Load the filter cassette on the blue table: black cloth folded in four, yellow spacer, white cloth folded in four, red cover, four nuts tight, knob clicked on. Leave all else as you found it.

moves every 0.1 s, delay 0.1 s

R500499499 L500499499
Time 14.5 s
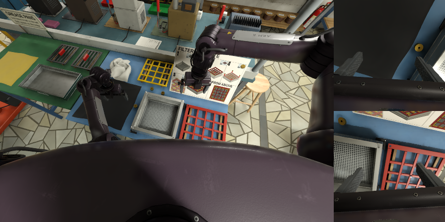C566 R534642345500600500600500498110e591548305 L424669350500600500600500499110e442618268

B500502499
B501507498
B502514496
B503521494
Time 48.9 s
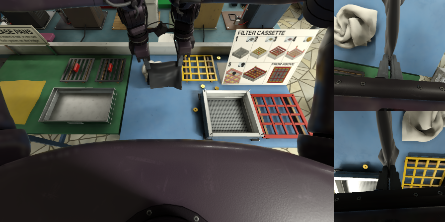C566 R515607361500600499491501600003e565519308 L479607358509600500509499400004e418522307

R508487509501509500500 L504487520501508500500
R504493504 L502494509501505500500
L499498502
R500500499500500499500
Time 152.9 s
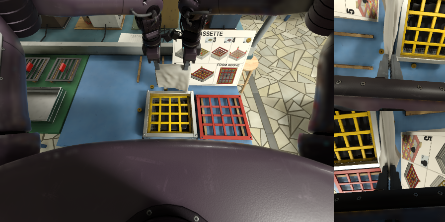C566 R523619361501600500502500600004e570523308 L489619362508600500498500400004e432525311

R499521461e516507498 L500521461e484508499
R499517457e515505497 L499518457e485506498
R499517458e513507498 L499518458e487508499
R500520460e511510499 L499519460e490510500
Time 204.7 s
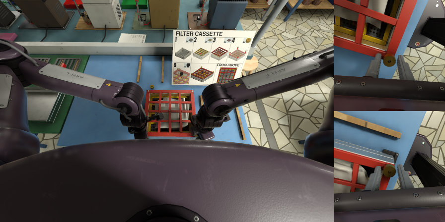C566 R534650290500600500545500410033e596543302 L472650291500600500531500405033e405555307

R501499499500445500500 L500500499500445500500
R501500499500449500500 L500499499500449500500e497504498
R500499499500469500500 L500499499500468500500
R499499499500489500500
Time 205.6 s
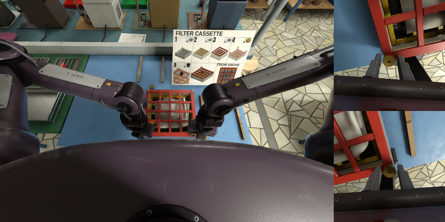C566 R534650290500600500598500480033e596542302 L472650291500600500594500466033e406555307

hold
hold
hold
hold
R499499499500523500490 L500499499500523500490
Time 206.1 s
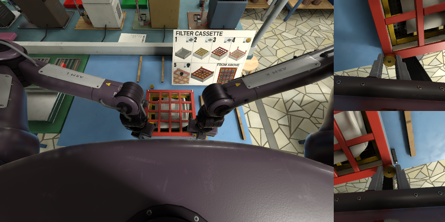C566 R535650290500600500598500480024e597542302 L472650291500600500594500466023e405555306

R499499499500547500500 L500499499500546500500
R499499499500555500500 L500499499500554500500e504490503
R499499499500555500500 L500499499500555500500
R499499499500555500500 L500499499500555500500
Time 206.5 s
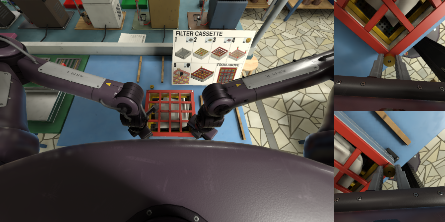C566 R534650290500600500565500424024e598546301 L472650291500600500554500416023e406553307

R499499499500555500500 L500499499500554500500e504491503
R499499499500554500500 L500499499500554500500
R499499499500554500500e502504498 L500499499500555499500e503489503
R499499499500555500500 L500499499500555499500
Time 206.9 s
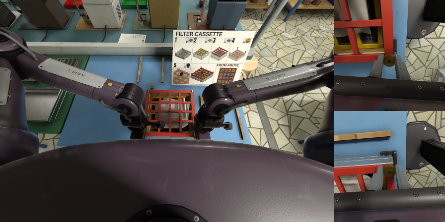C566 R534650290500600500488500401024e600550299 L472650291500600500475500403023e408550308

R499499499500555500500 L500499499500554500500
R499499499500554500500 L500499499500554500500e505490502
R499499499500554500500 L500499500500554500500
R499499499500555500500 L500499500500555500500e506488502
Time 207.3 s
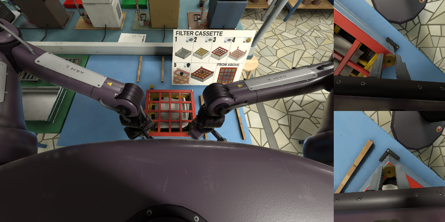C566 R535650290500600500419500441024e602552298 L472649291500600500412500453023e410544309

R499499499500555500500 L500499500500555500500
R499499499500555500500 L500499500500554500500
R499499499500555500500e501503499 L501499500500554500500
R499499499500555500500 L501499500500555500500e500498500
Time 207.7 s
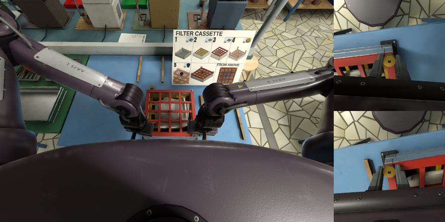C566 R534650290500600500402500521024e603556297 L472650291500600500406500534023e413540310

R499499499500554500500e499496502 L501499500500555500500
R499499499500554500500e498495502 L501499499500555500500e501497500
R499499499500555500500 L501499499500554500500e496504499
R499499499500555500500 L501499499500554500500
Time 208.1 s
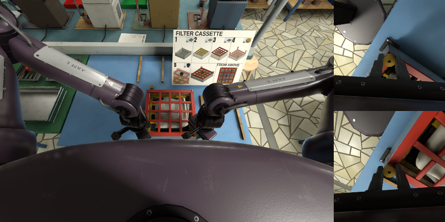C566 R534650290500600500449500586024e603555297 L472650291500600500462500592023e414539310

R499499499500555500500e498496502 L501499499500555500500
R499499499500555500500e498492503 L501499499500555500500e498500499
R500499499500554500500 L501499499500554500500
R500499499500554500500 L501499499500554500500
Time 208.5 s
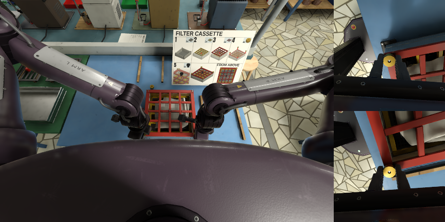C566 R534650290500600500529500596024e602555298 L472650291500600500542500591023e414539310

R500499499500555500510e502504498 L501499499500555500510e497501499
R500499499500555500509 L501499499500555500500
R499499499500547500500e500502499 L501498499500547500500
R499499498500509500500e496489505 L500498499500508500500
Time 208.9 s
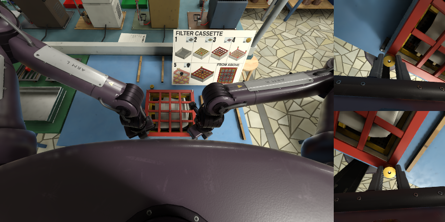C566 R535650290500600500590500544026e603557297 L472650291500600500595500531023e414539310

R500499499500468500500 L500499498500467500500
R500499499500449500500e498490503 L499500498499449500500
R499499499500445500500 L499500499500446500500
R500499499500445500500e498493502 L500500499500445500500
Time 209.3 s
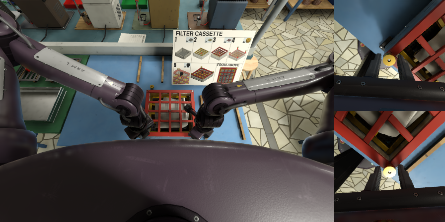C566 R534650290500600500561500579034e601553298 L472650291500600499571500570033e413540310

R500500499500445500500 L500500499500445500500
R500500499500445500500 L500499499500445500500
R500499499500446500500 L500499499500446500500
R500499499500446501500 L499500499500446500500e495507498
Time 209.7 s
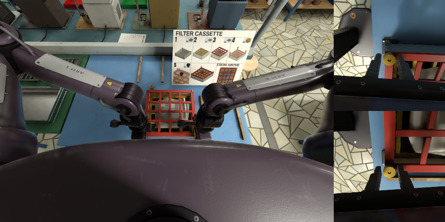C566 R534650290500600500483500598033e600551299 L472650291500600499496501600033e409546309

R500500499500446500500 L500500499500446500500
R500499499501446500500e497492503 L500499499500446501500
R499499499500445500500 L500499499500445501500
R500500499500445500500 L499500499501445500500
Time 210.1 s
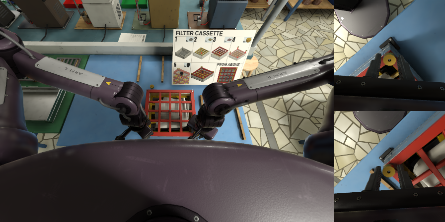C566 R534649290500600500416500554033e600548300 L472649291500600499424500565033e408549308

R500500499500446500500e497492501 L500500499501446500500
R500499499500446500500 L500500499500446500500
R499499499500445500500e495491503 L500500499500445500500
R500499499500445500500 L499499499500446500500
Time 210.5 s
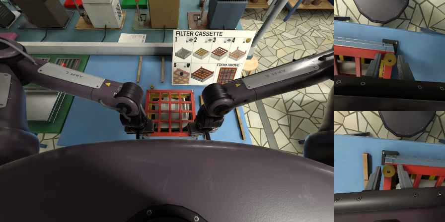C566 R534650290500600500403500474033e598545301 L472650291500600500401500487033e406554307

R500499499500446501500 L500499499500446500500e503496501
R500500499500446500500e503503498 L500500498500446500500e504495502
R500500499500446500500 L501499499500446500500
R500500498500445500500 L500499499500445500500e500502499
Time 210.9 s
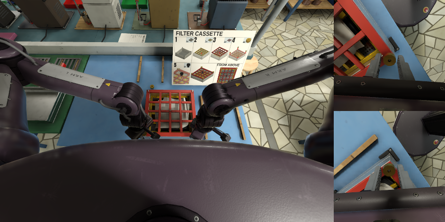C566 R534650290500600500454500411033e597543302 L472650291500600500442500419033e406554307

R500499499500445500500e500498500 L499500499500445500500e503493502
R500499499500446500500e505505497 L499500498500445500500
R500499499500446500500 L501499499500446500500
R500500499500445500500 L501499499500446500500e501498501
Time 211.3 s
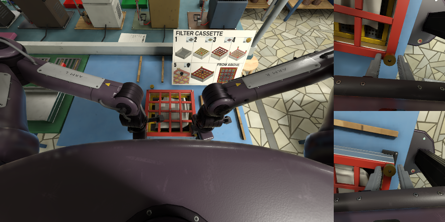C566 R535649290500600500534500406033e597543302 L472649291500600500521500402033e406553307

R499500499500445500500 L499500499500445500500e502492502
R500500499500446500500 L499500499500445500500
R500499499500450500500 L500500499500449500500
R500499499500468500500 L500499499500469500500
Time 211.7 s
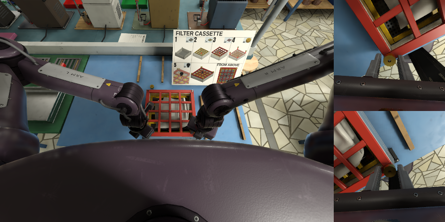C566 R535650290500600500592500460033e595541303 L472650291500600500586500449033e406554307

L500499499500489500500
hold
R500499499500500500467 L500500499500500500467
hold
hold
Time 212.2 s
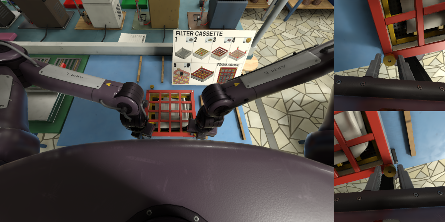C566 R534650290500600500598500479033e594539303 L472650291500600500594500466033e405555306

hold
hold
R499500499
hold
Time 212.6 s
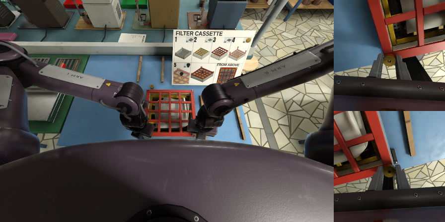C566 R535650290501600500598499479024e594539303 L472650291500600500594500466024e405555306

hold
R499500499500523500500 L500499499500524500500
R499500499500546500500 L500499499500547500500e504490503
R499500499500555500500 L500499499500554500500
R499500499501555500500 L500499499500554500500
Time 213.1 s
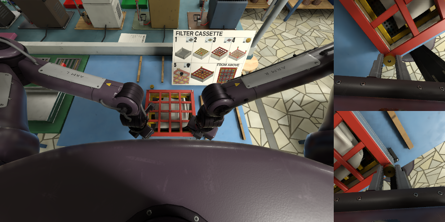C566 R535650290501600499579499439023e595541302 L472650291500600500570500428024e406554307

R499500499501555500500 L500499499500555500500e503491503
R499500499500555500500 L500499499500555500500
R499500499500555500500e504507498 L500499499500555500500
R499500499500555500500 L500499499500555500500
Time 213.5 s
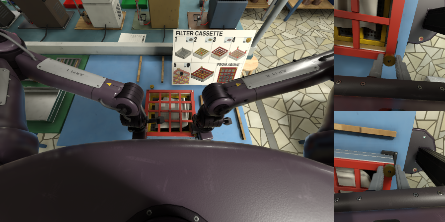C566 R535650290500600500508499400023e598546301 L472650291500600500494500400024e408550308

R499500499500555500500 L500499499500555500500e505489502
R499500499500554500500 L500499499500555500500
R499500499500554500500 L500499500500555500500
R499500499500555500500e503507498 L500499500500554500500e506488503
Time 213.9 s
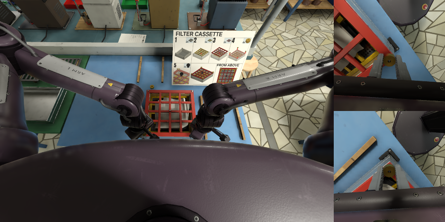C566 R535650290500600499432500427023e600550300 L472650291500600500422500438024e410546309

R499499499500555500500 L500499500500554500500
R499499499500554500500 L500499500500555500500
R499499499500554500500 L500499500500555500500
R499499499500555500500e501505499 L500499500500555499500e508488502
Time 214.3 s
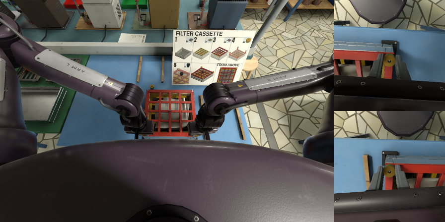C566 R535650290500600500400500501023e602553298 L472650291500600500401500516024e412542310

R499499499500555500500 L501499499500555499500e502496500
R499499499500555500500 L501499499500555499500
R499499499500555500500 L500499499500555499500
R499499499500556500500e498499502 L500499499500556500500e496502500
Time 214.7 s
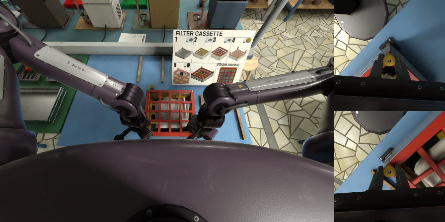C566 R535650289500600500432500574023e603555297 L472650291500600500445500583023e414539310

R500499500500556500500e496492503 L501499498500556500500
R500499500500557500500 L501499498500557499500
R499499500500557500500 L500499498500557500500e496503499
R500500500500557500500e500502499 L500499498500557500500
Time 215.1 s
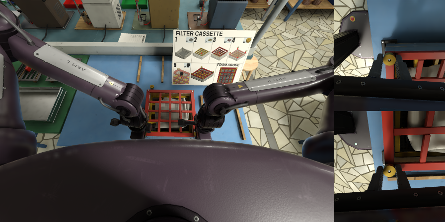C566 R534650289500600500508500600025e603555297 L472650291500600500524500597025e415538311

R500500500500556499500e497496503 L499499499500556500500
R500500500500553499500e498498502 L499499499500553500500
R500500501501533500500 L500499499500534500500
R500500500501513500500
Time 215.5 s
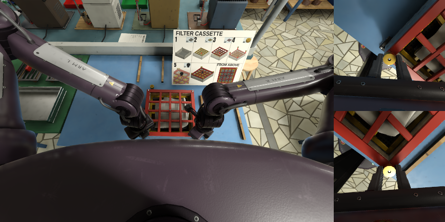C566 R534650290500600500575500566025e602555298 L472650291500600500585500553025e416537311

L500499499500502500500
hold
R501500499500501500500 L500499499500502500500
R501500499500513500500 L500499499500514500500
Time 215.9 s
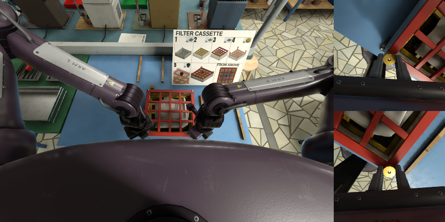C566 R534650290500600500579500561024e602555298 L472650291500600500587500549024e416536311

R501500500500523500500 L500499499500524500500
R501500500500518500500 L501499500500518500500
hold
hold
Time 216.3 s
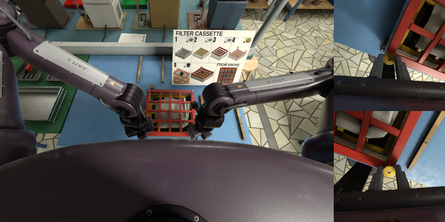C566 R534650290500600500590500543024e603556297 L472650291500600500596500528023e417535311

R501500500500510500500e498496501
R501500500500516500500
R501500500500512500500
hold
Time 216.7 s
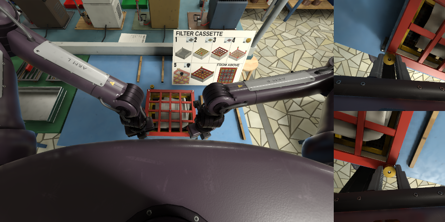C566 R534650290500600500595500531025e603556297 L472650291500600499596500528023e417535311

hold
R501499499501502499516 L501499500500501500517
hold
R501500499500501500500
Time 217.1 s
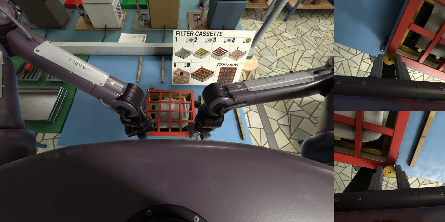C566 R534650290500600500596500529025e603556297 L472650291500600499596500527023e417535311

hold
R500499499
hold
R499497499 L499498498
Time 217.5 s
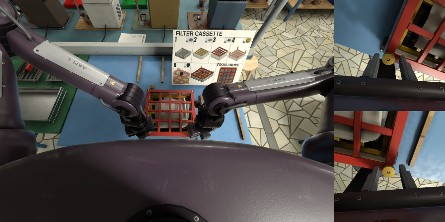C566 R534650290500600500596500528041e603556297 L472650291500600499596500527040e417535311

R499486499 L499487498
R499475499500498500500e500476503 L499475500501498500504
R500474503500488500500e499471503 L500473505500486500500
R500478508500477500500e497473501 L500479510500473500500
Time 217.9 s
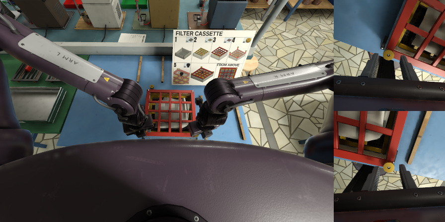C566 R534643290500600500595500532041e603551297 L472643292500600500595500530044e415530309

R499487513500469500500e497476501 L500489516500463500500
R500496515500465500500e496484501 L501498520500457500500
R500500516500463500500 L501502521500454500500
R500500516500462500500 L501502520500454500500
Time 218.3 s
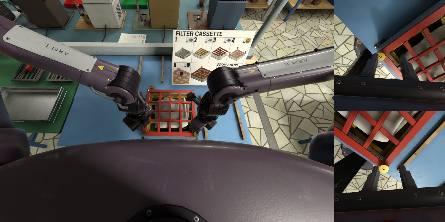C566 R535638296500600500570500572041e602541298 L472639299500600500563500578044e411529307

R500499515500462500500 L501501519500454500500
R500499515501462500500 L501501519500454500500
R500499515501462500500e495492502 L500501519500454500500
R500499515500462500500 L501501520501455500500
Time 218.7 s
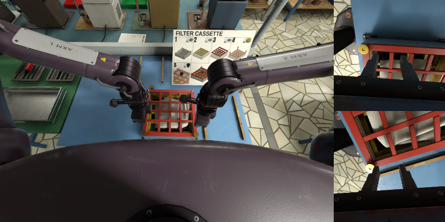C566 R535638303500600500519500598041e601539298 L473640308500600499497501600044e409533307

R500500516500462500500 L500501520501455500500
R500500515500462500500 L501502520500454500500e502507502
R500499515501462500500 L501501520500454500500
R500499515501462500500 L501501520500454500500
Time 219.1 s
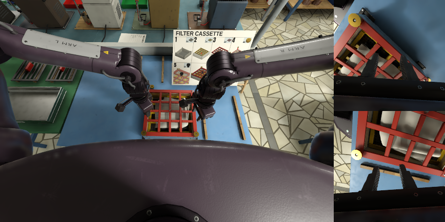C566 R535638310500600500462500593041e600536299 L473641318500600499434501575044e408537307

R500499515500462500500 L501501519500454500500
R500499515500462500500 L501501519501454500500
R500499515500462500500 L501501520501454501500
R500500515501462500500 L501501520500454500500e507506504
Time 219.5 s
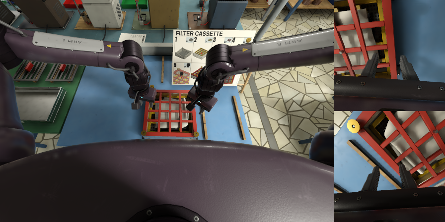C566 R535638318500600500418500557041e598534299 L474641327500600500401500514044e409541308

R500500515501462500500 L501501520500455500500e507507504
R500499515500461500500 L500501520500454500500e506511503
R500499515500462500500 L500502519500454500500e506508504
R500499515500462500500 L501501519501454500500e510500504
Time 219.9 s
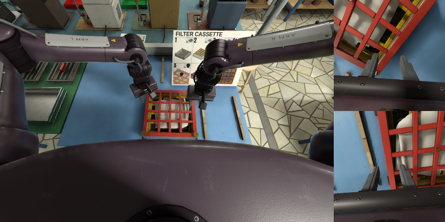C566 R535639325500600499400500502041e595532301 L474643336500600500415500447044e411545309

R500499516500462500500 L502500520501454500500e512499505
R501499515500462500500 L500501519500454501500e511503505
R500498516501462501500 L501500520500454500500e512501505
R500500514500462501500e491500505 L500502519500454500500e512505504
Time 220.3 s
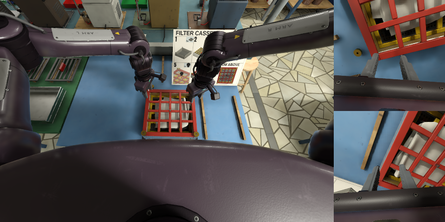C566 R535637332500600499415500447041e591528302 L475642345500600500470500405044e415545311

R500499515500462500500e496505505 L501500520500455500500e514503506
R500499515501462500500e493504505 L501502519500455500500e515502506
R501500515501462500500e491502505 L501502520501454500500e515506505
R500499515500462500500e492504505 L500501520501454500500e516504505
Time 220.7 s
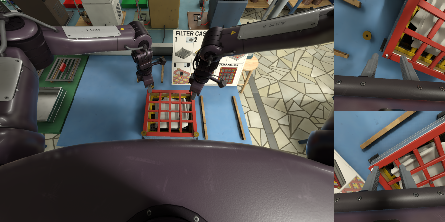C566 R535638339500600500458500409041e588528303 L475644354500600500538500408044e420546313

R500499514500462500500e494509505 L500501519500454500500e517504505
R500499515500462500500e493507505 L501500519500454500500e519504505
R500499515500462500500e490504506 L501500519500454500500e519505504
R500500515500463500500e489504506 L501503519501455500500e520510505
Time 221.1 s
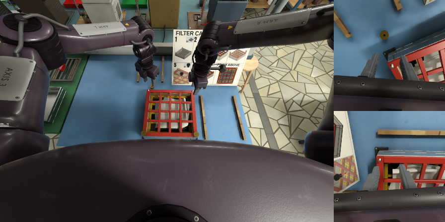C566 R536638346500600499515499401041e586530305 L476644363500600500589500454044e426548314

R500500512501468500500e490503505 L500513516500461500500
R500499509501475500500 L500524512500470500500
R500499505500485500500 L500528506501483500500
L500525501501494500500
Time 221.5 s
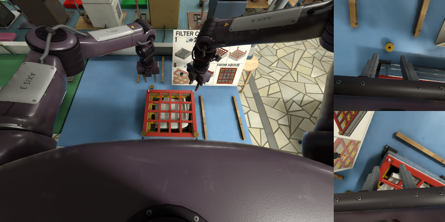C566 R536639352500600500556500417041e583531306 L476652370500600499600500506044e434554315

L499514498
L500504498
hold
L499499498
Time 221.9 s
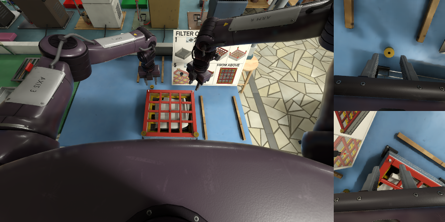C566 R536639352500600500557500418041e582530307 L476658371500600500600500508044e437559315

hold
hold
R499499499
L499499498
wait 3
L499509498
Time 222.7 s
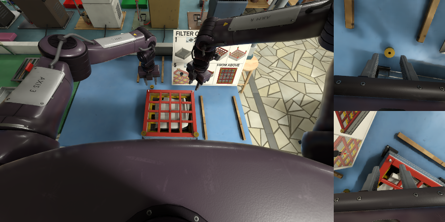C566 R536638352500600500557500418041e582530307 L476658371500600500600500508044e436559315

L500518498
L500521498500499500500
L500519499
L500512498
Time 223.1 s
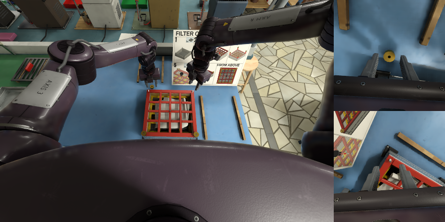C566 R536638352500600500557500418041e582530307 L476664371500600500600500508044e439563314

L499503498
hold
L499498498500500500460
L500499498500500500460
